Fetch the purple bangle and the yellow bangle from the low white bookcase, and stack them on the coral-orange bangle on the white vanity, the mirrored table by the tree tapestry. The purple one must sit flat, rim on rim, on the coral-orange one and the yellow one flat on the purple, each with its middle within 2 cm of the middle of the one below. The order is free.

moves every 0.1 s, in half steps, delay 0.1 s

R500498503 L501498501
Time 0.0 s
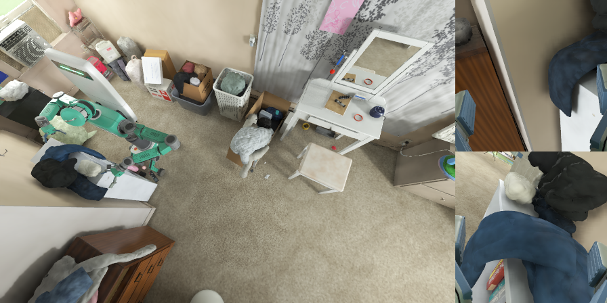C570 R126781381574507433439467428116e073801497 L259781293426507433433494574116e372786371

R504496518501494501500 L504512496501496496500
R512494544504484501500 L512534486504490487496
R519490565507476504500 L514556480506486480500
R521490577510470504496 L512572480509484475494
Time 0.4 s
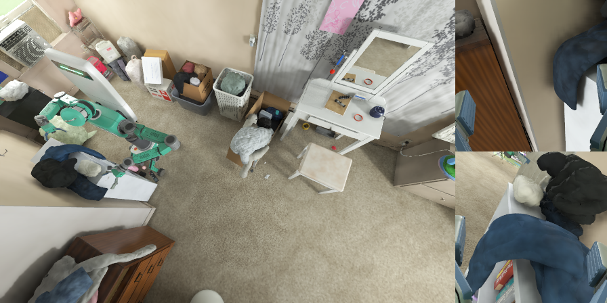C570 R128780389580510441446468422116e075804500 L261788291431515429428498570116e372786370

R520494584510466504500 L509586483512484472500
R520498587513462504495 L504598487513484468500
R520508587513462504500 L504608496513486468500
R520518581515462505500 L504612504515490469496
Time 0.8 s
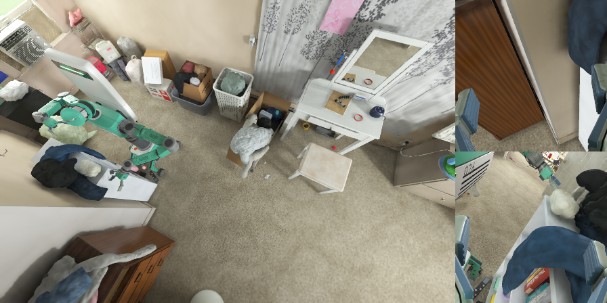C570 R132781406591517463468474409111e078807503 L262809288444535425422509562110e369786363

R517536570518462505500 L504612513513494473500
R515552558521464505500 L504610521513498476500
R515574541523468503500e497494497 L502610528512500480500
R518592527524470505497e488480487 L499606537509502483496
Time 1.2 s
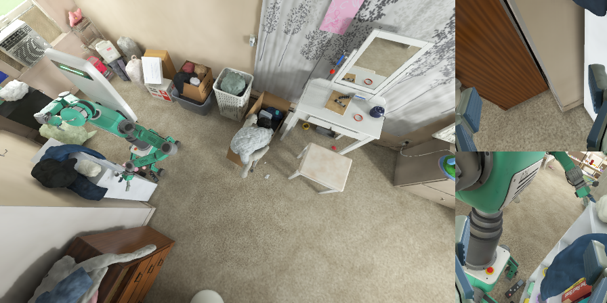C570 R136792418597522489492487401111e078807504 L263833291453550427423517561106e366787357

R522604512525476506500e479470481 L495602547507504487500
R525606500524484508495 L493598554509506492500
R530606499521492507500 L492594564509506494500
R533606499517496509500 L489588569506508497496
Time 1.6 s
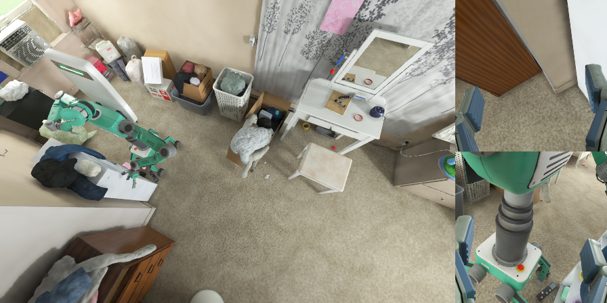C570 R142817419596526507505506400106e074800499 L261856304454558432427519566099e363791352

R537606498515500510500 L483584575506510500500
R538604494514504509500 L476580579506510503500e479540473
R538604491513510510500 L467576579504510507500
R534604489511514512497 L460572580504508510496
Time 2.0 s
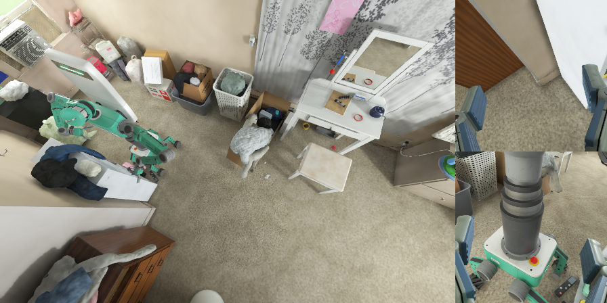C570 R149837418595529508503516401106e067791487 L256872318449558437431515570098e358800346

R534604486511518512500 L456568578501506513500
R533604479511522514496 L453566578500504514500
R534598475510528519500 L452562580501500516500
R534586472505530523500 L450560581500498517497
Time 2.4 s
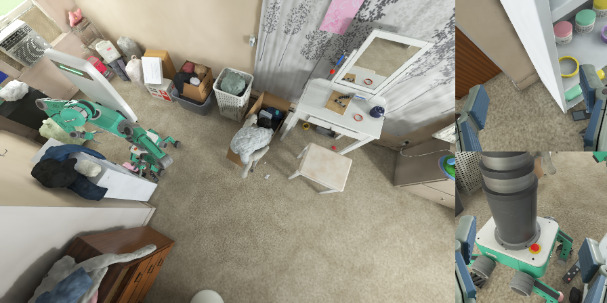C570 R156859414593537497487523404102e061785465 L247886334442553439431508572094e347816339

R533574468504532524500 L450556581498496516500e435604504
R530564465504534524497 L455550577497494514500
R529558464501538521500 L461544569497492511500
R529556461498540518500 L464538560498494510500
